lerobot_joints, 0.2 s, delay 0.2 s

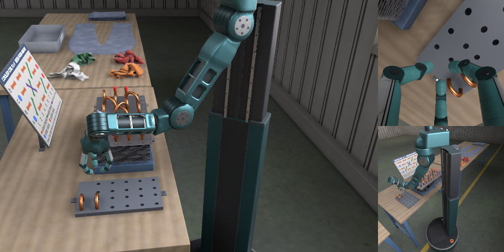R joints 39 28 72 -49 -100 -93, 363 -366 106, -9 -12 -99, 71 69 -15, 30, tips 0 -23 152, 20 11 153, -20 12 152. Torso joints 821. Base. Camera 1291 360 869, -82 -34 -46, -40 92 3
{"j1.pos": 39.3, "j2.pos": 28.3, "j3.pos": 72.0, "j4.pos": -49.3, "j5.pos": -100.3, "j6.pos": -92.7, "grip.pos": 20, "thumb_x.pos": 0.0, "thumb_y.pos": -23.0, "thumb_z.pos": 152.1, "index_x.pos": 19.8, "index_y.pos": 11.5, "index_z.pos": 152.5, "middle_x.pos": -20.2, "middle_y.pos": 11.7, "middle_z.pos": 152.1, "t1.pos": 821.4, "forward.pos": 0.0, "left.pos": 0.0, "turn_left.pos": 0.0}

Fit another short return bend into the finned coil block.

{"j1.pos": 33.8, "j2.pos": 32.2, "j3.pos": 56.3, "j4.pos": -45.2, "j5.pos": -96.0, "j6.pos": -77.8, "grip.pos": 20, "thumb_x.pos": 0.0, "thumb_y.pos": -23.1, "thumb_z.pos": 152.1, "index_x.pos": 19.2, "index_y.pos": 11.0, "index_z.pos": 152.0, "middle_x.pos": -20.1, "middle_y.pos": 12.1, "middle_z.pos": 152.1, "t1.pos": 821.4, "forward.pos": 0.0, "left.pos": 0.0, "turn_left.pos": 0.0}
